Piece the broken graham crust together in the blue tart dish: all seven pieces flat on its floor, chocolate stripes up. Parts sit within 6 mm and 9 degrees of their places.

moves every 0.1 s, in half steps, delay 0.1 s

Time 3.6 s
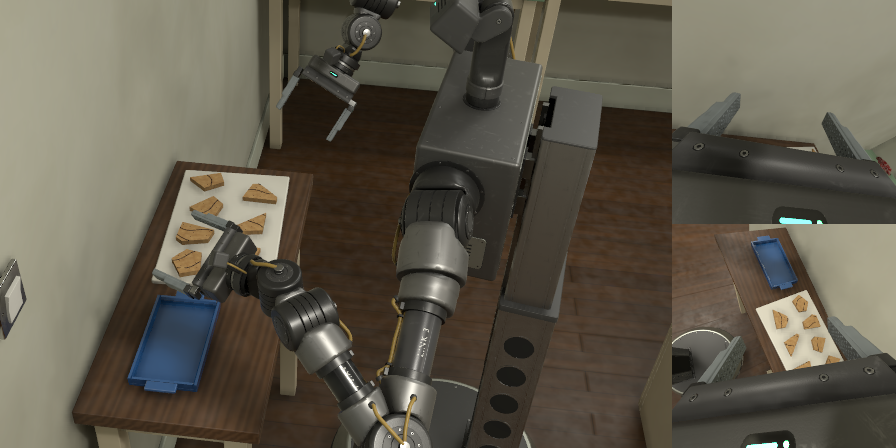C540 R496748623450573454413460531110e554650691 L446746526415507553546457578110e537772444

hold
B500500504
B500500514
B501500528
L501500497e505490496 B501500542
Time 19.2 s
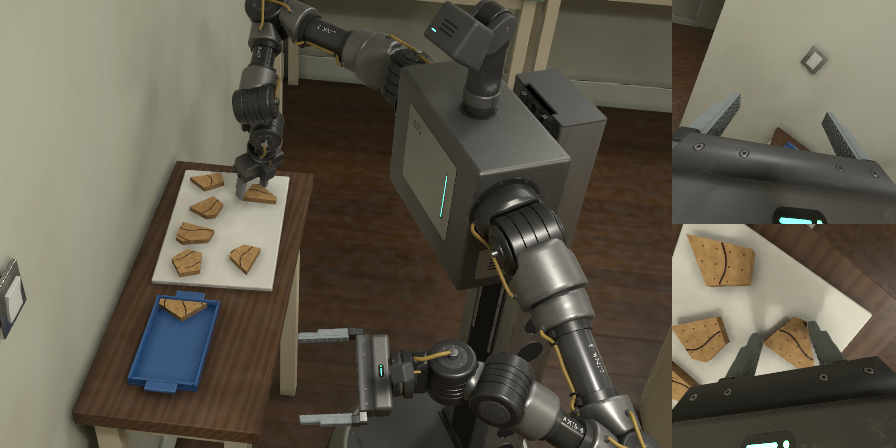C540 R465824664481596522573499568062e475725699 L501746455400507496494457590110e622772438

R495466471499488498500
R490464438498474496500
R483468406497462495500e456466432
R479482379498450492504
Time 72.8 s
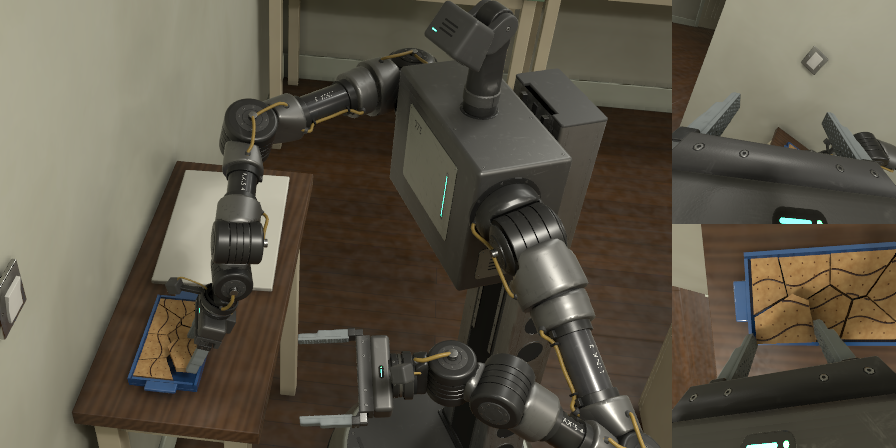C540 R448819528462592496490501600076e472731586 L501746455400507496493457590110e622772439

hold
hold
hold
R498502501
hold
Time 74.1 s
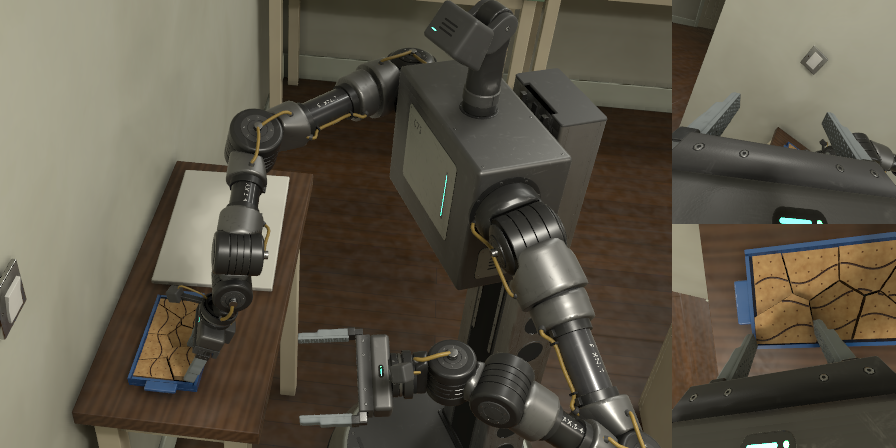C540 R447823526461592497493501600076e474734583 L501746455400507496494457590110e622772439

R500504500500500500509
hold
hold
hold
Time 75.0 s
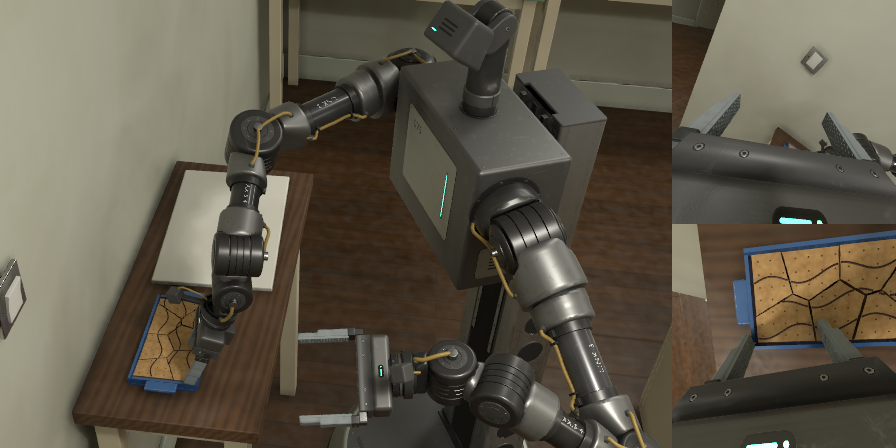C540 R447822526461592497493501600085e474734583 L501746455400507496494457590110e622772439

R521392501496486497500e483412528
R542382504492472497500e479390544
R567396505488458499500e477398558
R588434506485444501500
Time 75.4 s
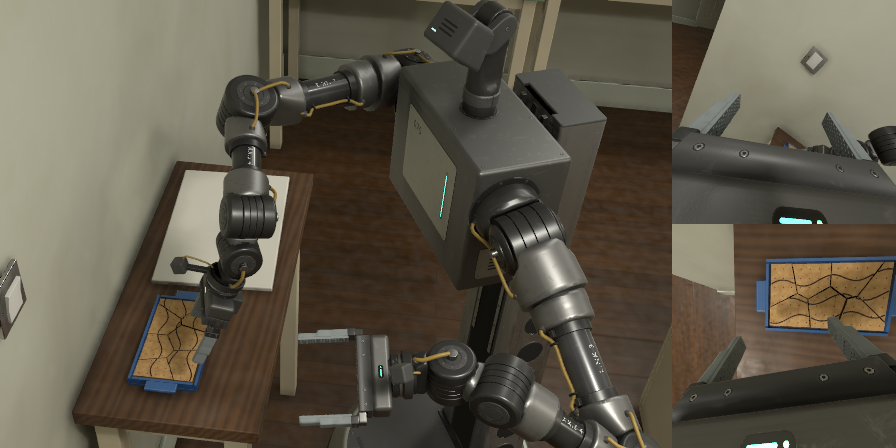C540 R453802526463592488480505598110e471719589 L501746455400507496494457590110e622772439

R597470507481438502500
R588494506482444504500
R571500505485454505500
R550502502489470505500
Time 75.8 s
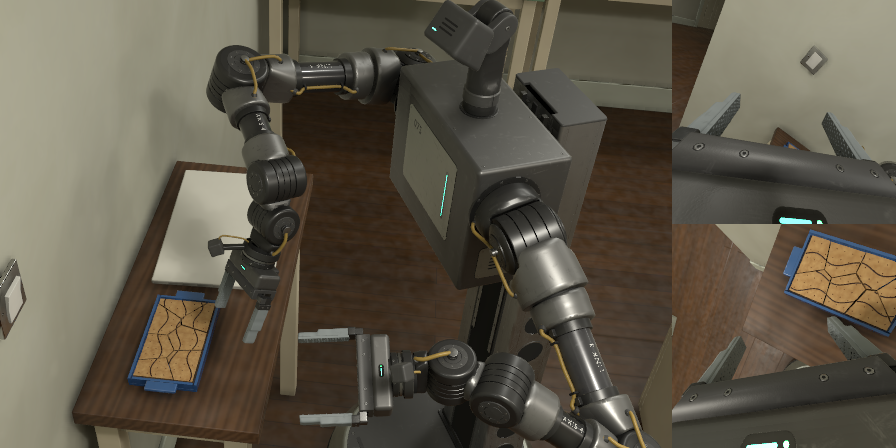C540 R470796528469588464445514582110e466711601 L501746455400507496494458590110e622772439

R530502501495484503500
hold
R503500501499498498500
R500500500
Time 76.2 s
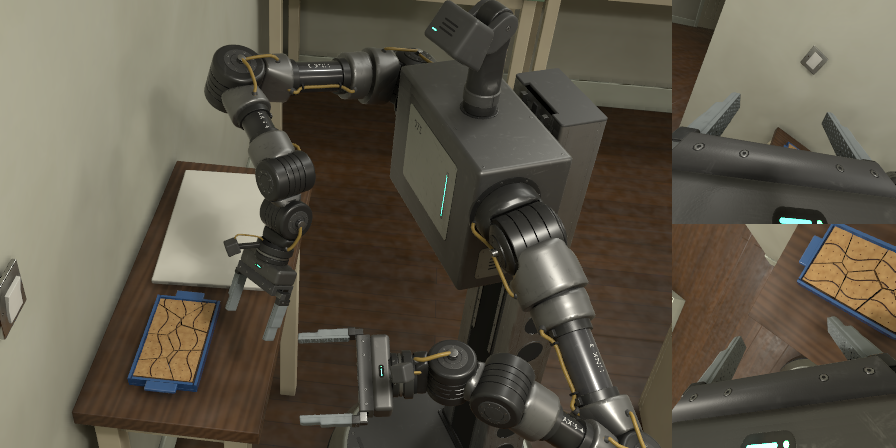C540 R475796528472586458436516575110e464712604 L501746455400507496494457590110e622772439

hold
hold
hold
hold
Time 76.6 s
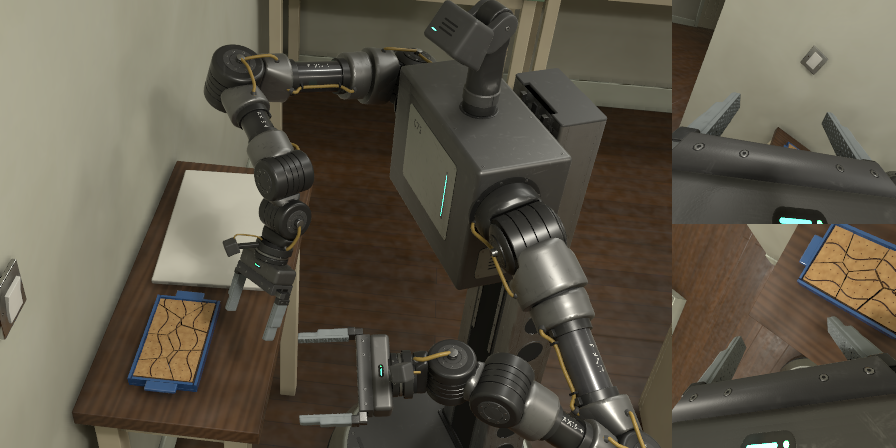C540 R475796528472586458436516575110e464712604 L501746455400507496494457590110e622772439

hold
hold
hold
hold
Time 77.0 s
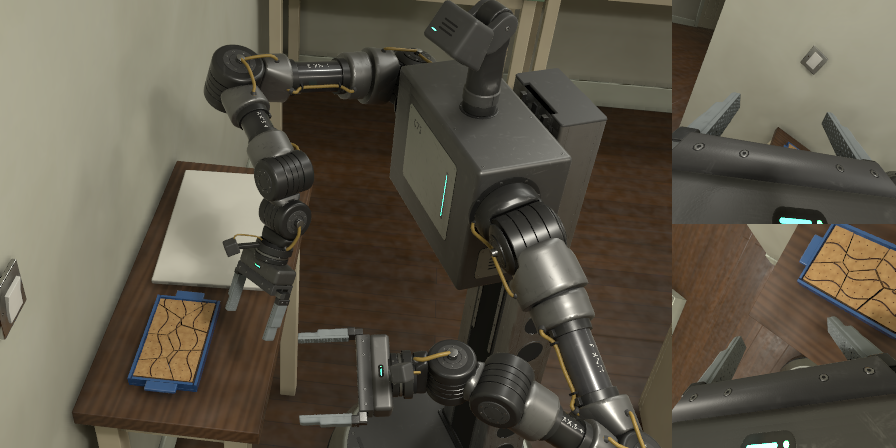C540 R475796528472586458436516575110e464712604 L501746455400507496494457590110e622772439

done
